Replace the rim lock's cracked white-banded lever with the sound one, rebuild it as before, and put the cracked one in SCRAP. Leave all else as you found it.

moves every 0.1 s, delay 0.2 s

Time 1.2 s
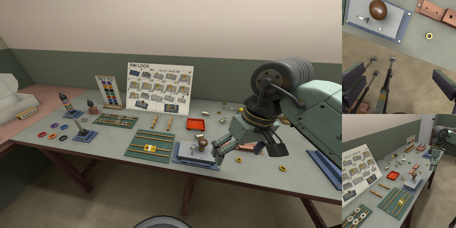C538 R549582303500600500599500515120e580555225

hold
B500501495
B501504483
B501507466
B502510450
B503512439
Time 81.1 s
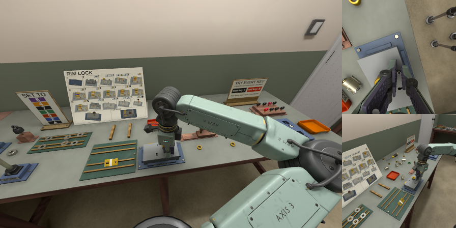C538 R496608324500600500493500400008e575561282

R500500500500494500500
R501500498500536500500
R501501496500557500500e499471484
R501500496500561500500
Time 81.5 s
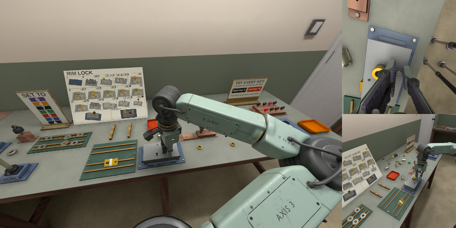C538 R496607325500600500530500405014e575559282

R500500496500561500500e496473486
R498500497501561500500e497487494
R497500498501562500500e500500501
R496500499500560501500e500504503
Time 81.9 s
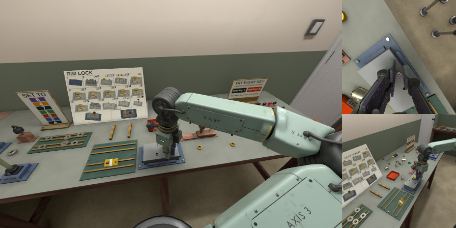C538 R496608323500600500436500423014e573546276

R496500499500561501500e499501503
R497500500500562500500e499503504
R497500500500561500500e499505506
R497501501500561500500e499501504
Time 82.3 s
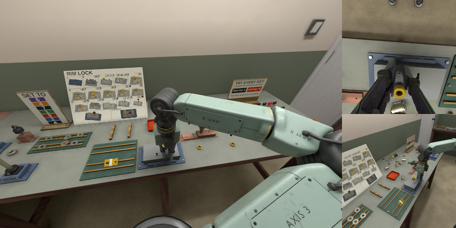C538 R495608323500600500400500501014e573547277

R497500502500561500500e498500505
R497500502500562500500e499504506
R498500503500562500500e498498503
R499500503500550500493
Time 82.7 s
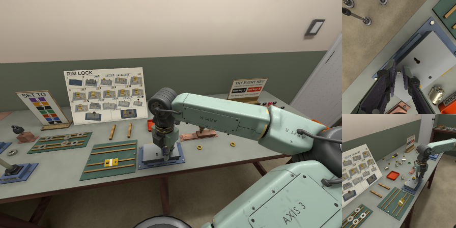C538 R494608323500600500429500571014e573548279

R500499500500508500500
R501500498500464500500e505520506
R501500497500443500500
R502500498500439500500
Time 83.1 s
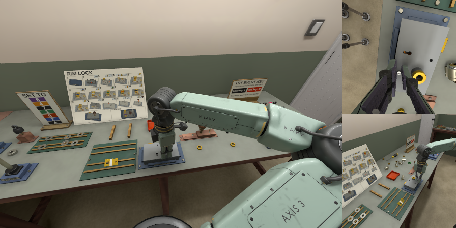C538 R494608323500600500451500587009e573549280

R502500498500439500497
R503500499500438500500e503520505
R503500500500439500500e502513502
R503500500500438500500e502502497
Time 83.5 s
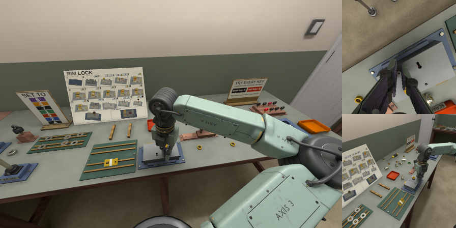C538 R495608322500600500401500517008e575560283

R503500501500438500500e501502498
R503500502500438500500e500499498
R502500502500439500500e500497498
R502500503500438500500e500501500
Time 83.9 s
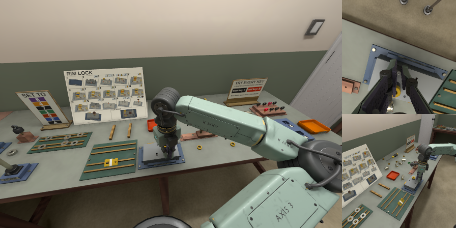C538 R496608323500600500418500443008e575561283

R501500503500439500500e499497500
R500500503500438500500e499501502
R499500503500439500500e498497502
R499500503500444500500e498502504
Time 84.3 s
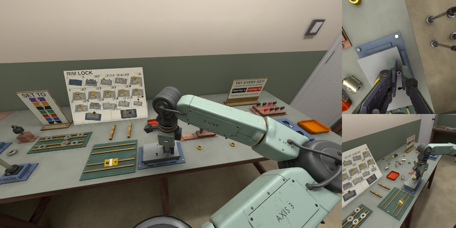C538 R496608324500600500493500400008e575561282

R499500502500466500500
hold
hold
R500500500501504500506
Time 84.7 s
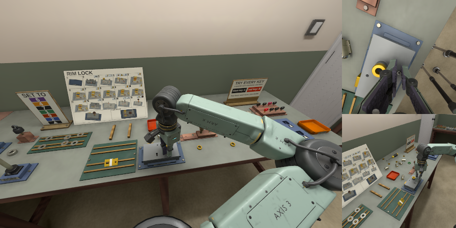C538 R496608325500600499554500416008e575562284

R501500499500525500500
R501501498500547500500
R502501496500559500500
R502500496500561500500
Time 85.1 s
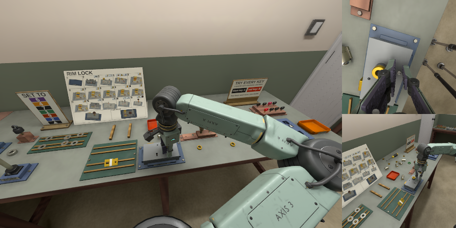C538 R496608325500600500522500402014e575558281

R500500496500562500500
R497500497500562500500e496482493
R496500497500561500500e499495499
R497500499500561500500e499499502
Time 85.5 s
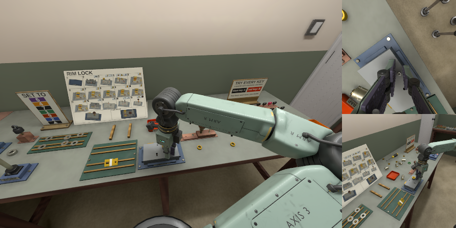C538 R496608323500600500447500415014e574549277

R497500499500561500500e501503503
R497500499500561500500e500505505
R496500500500560500500e499501504
R496500501500561500500e498501505
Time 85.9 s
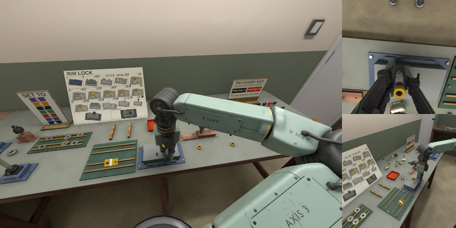C538 R495608322500600500400500498014e573548278

R497500502500562500500e499505506
R498500503500562500500e499503505
R498500503500562500500e500501503
R498500502500553500493
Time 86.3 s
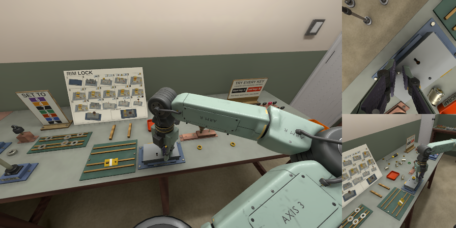C538 R494608323500600500428500569014e573549279

R500500501500512500500e500502501
R501500499500467500500
R502500498500444500500
R502500498500438500500
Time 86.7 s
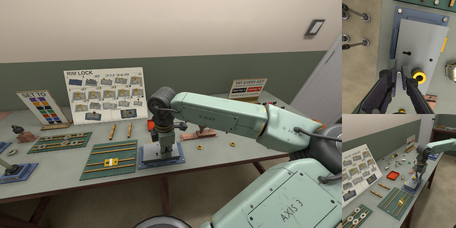C538 R493608324500600500462500593009e572548280

R503500498500437500497
R503500499500439500500e504517503
R503500500500438500500e503511501
R503500500500437500500e502501497
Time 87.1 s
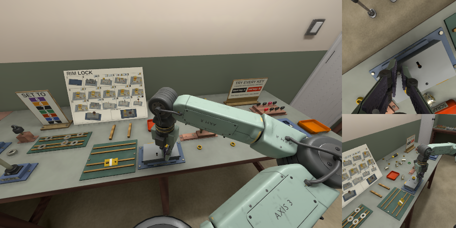C538 R494607323500600500405500531008e574559283

R503500501500439500500e502499496
R503499502500438500500e502500497
R502499502500438500500e500495497
R502500503500439500500e500497498
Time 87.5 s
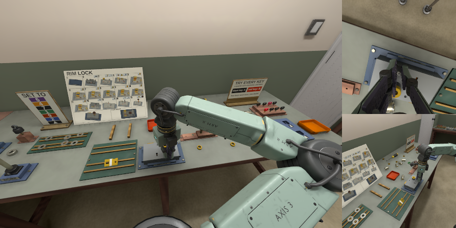C538 R496608323500600500424500436008e575562283

R501499503500438500500e500498499
R500499503500439500500e500498500
R500499503500439500500e499500502
R499500503500443500500e499504504
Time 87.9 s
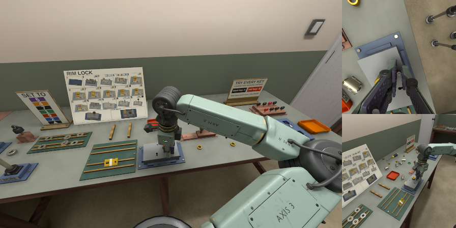C538 R496607324500600500491500400008e575561282

R499500502500463500500
Re499499501
hold
R500500500500500500500
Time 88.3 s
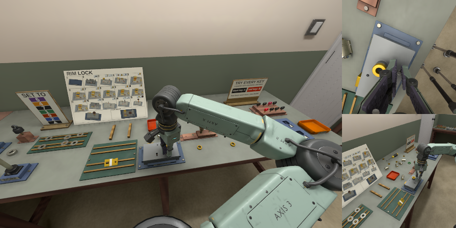C538 R496607325500600500554500416008e575562283

hold
hold
R500490500
R502481503500498500500e498488498
R512482516500489500500e498485495
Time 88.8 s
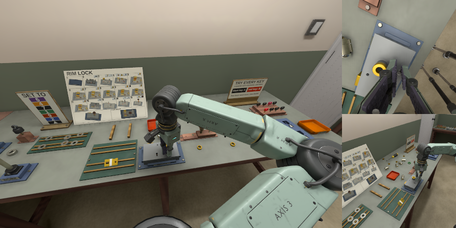C538 R496607325500600500554500416008e575561283

R522490530500479500500e500492495
R528497540500472500500e499493497
R530499543500469500500e499501503
R532500544500468499500e497499506
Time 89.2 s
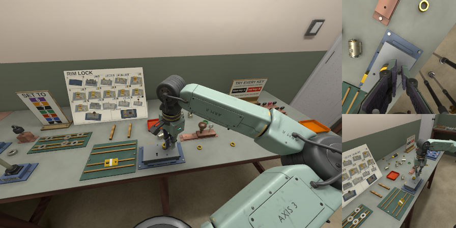C538 R502600334499600500570500429008e574556281

R531502544501469499500e496498507
R526508537501474499500e497503508
R519514527501480500500e499511508
R510519515501489500500
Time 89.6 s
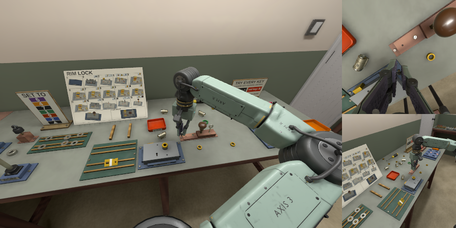C538 R514601349500600499592500461008e573556283

R503519505
R500512501
R500504500
hold
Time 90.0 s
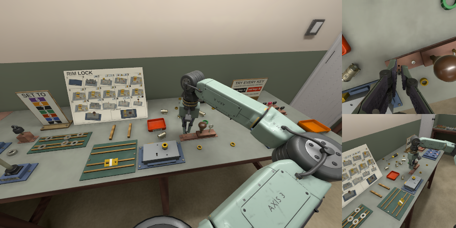C538 R519608357500600500598500479008e573561286

hold
hold
R500502500
R500504500
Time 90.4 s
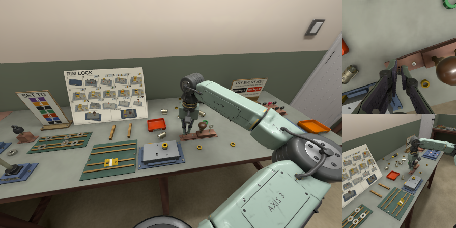C538 R519609357500600500598500479008e574561286

R500505500
R500505500
R500505500
R500505500
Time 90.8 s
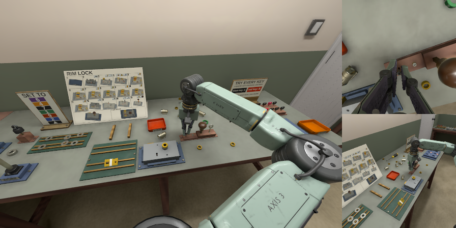C538 R519610357500600500598500479008e574562286

R500505500
R500505500
R500505500
R500505500
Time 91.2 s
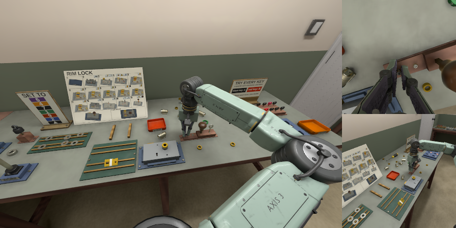C538 R519613357500600500598500479008e574563286

hold
R500501500
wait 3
R500500500500500500505
hold
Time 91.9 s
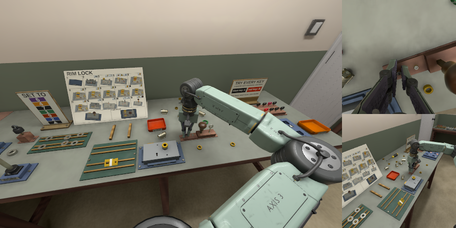C538 R519614357500600500598500479008e574564286

hold
hold
R500498500
R500490500
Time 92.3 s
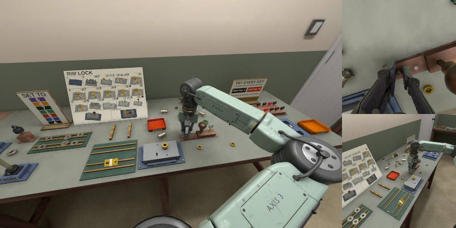C538 R519614357500600500598500479013e574563286

R499481500
R497472497500497500500
R493470493500493500507
R482478484500484500500
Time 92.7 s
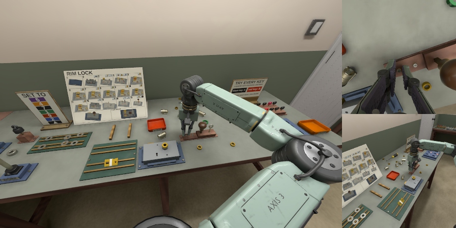C538 R519608357500600500598500479013e573560286

R471488474500476499513
R465496469500471499500
R463499467499468500508e496488501
R464501468499468500500e495486502
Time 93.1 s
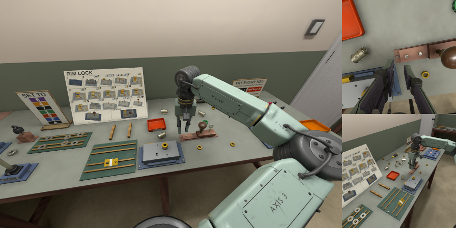C538 R510600349500600501600499506026e572558286

R466501468499470500504e494493506
R474504476499478501500
R484506486499486501500
R493505494
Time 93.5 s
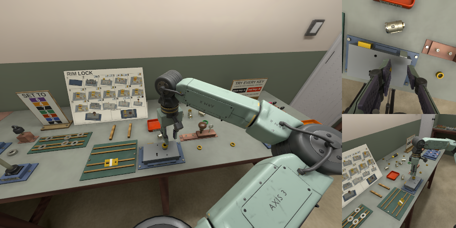C538 R497600337501600501590499544034e571554288

R498502498
R500500500500500500500
hold
R500501500
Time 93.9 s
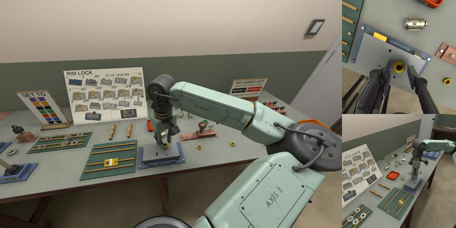C538 R492602333500600500583500555034e570556289

R500506500
R500511500
R500513501
R501512501
R500508500
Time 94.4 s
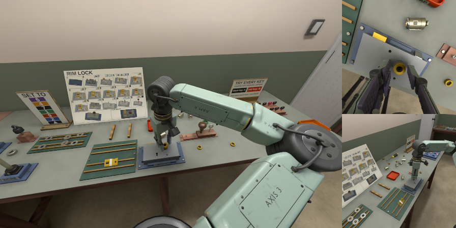C538 R492605333500600500583500555034e570557290

R500503500
hold
hold
R500500500500500500476
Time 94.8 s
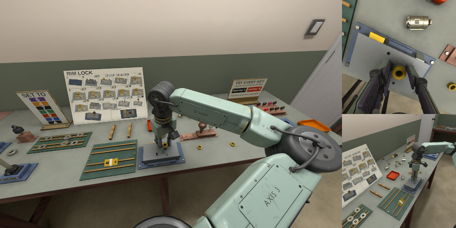C538 R492607333500600500583500555034e571558290

hold
hold
hold
hold
hold
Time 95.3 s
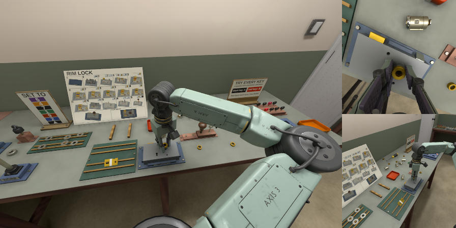C538 R492607333500600500583500555025e571558290

hold
hold
hold
hold
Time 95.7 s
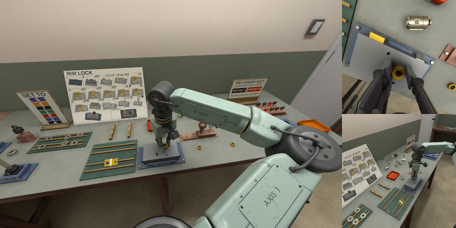C538 R492607333500600500583500555025e571558290

R500499500
R500497500
R500496500
R500495500
R500496500
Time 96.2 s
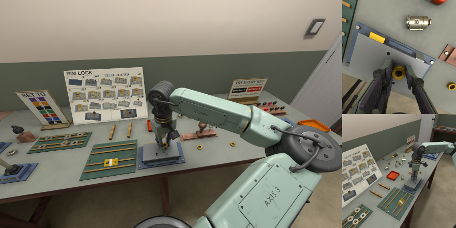C538 R492607333501600500583500555024e570558290

hold
R500498500
hold
R500498500
hold
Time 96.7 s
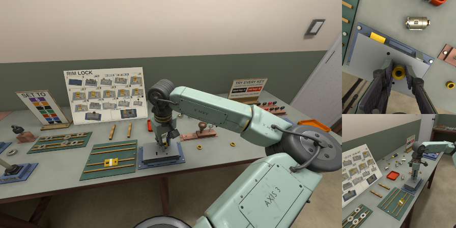C538 R492606333501600500583500555024e570558290

R500497500
R497489501
R491480502
R473484504
R455493507
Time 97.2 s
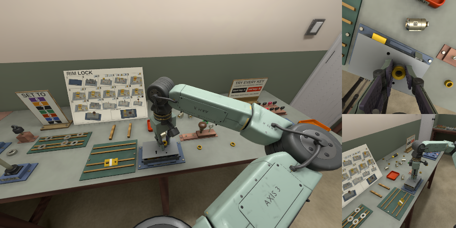C538 R491601334500600500583500555024e569555291

R446499509
R445499509e459486536
R444499509e457488534
R446500509e456491531
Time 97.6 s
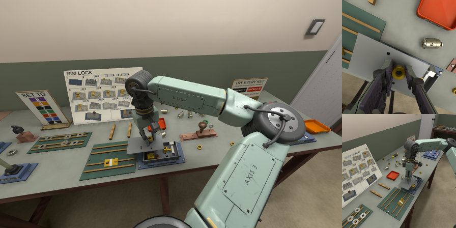C538 R470600337501600500583499555024e554549306

R447503509e456495528
R453507508e460499523
R470515505e475504515
R486523502
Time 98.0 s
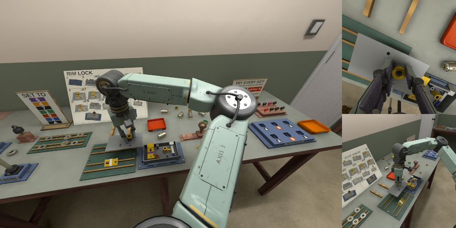C538 R449601341501600500583499555024e535547318

R496524500
R500520500
R500513500
R501508500
